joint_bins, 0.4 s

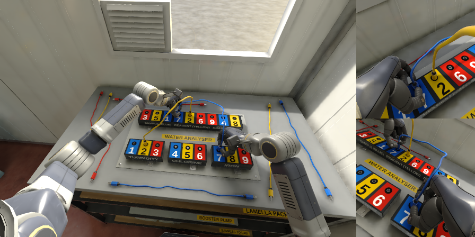R joints 59 27 -68 115 36 -79 21, 458 -122 860, -2 33 -94, 99 17 3, 9, tips 17 30 107, 18 62 109, 7 45 63, -10 43 56, -22 42 51. L joints 25 57 -61 70 51 -57 29, 639 49 859, -4 -36 -93, -98 18 -3, 9, tips 20 -28 108, 18 -61 107, 7 -44 64, -10 -43 56, -22 -42 51. Torso joints 526. Base. Camera 113 7 1387, 68 6 -73, 9 -100 0

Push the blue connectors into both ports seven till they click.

116 143 140 128 140 116 141 26 128 130 127 127 127 128 128 128 134 128 127 134 129 126 133 125 138 131 129 130 113 133 25 127 126 128 128 128 128 128 128 134 128 129 133 129 130 134 128 128 128 128
